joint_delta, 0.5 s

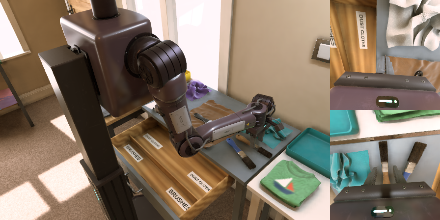R joints 7 1 15 86 -31 -92 -74, 484 -286 842, 3 0 -100, -100 0 -3, 46. L joints 74 33 -125 109 -49 -32 70, 326 128 821, 10 -1 -99, 99 -1 10, 2. Torso joints 847. Base. Camera -241 -683 1613, 45 67 -59, 78 -61 -10

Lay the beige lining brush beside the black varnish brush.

R511522479440511534507492 L500500500500500500500501 B500500500
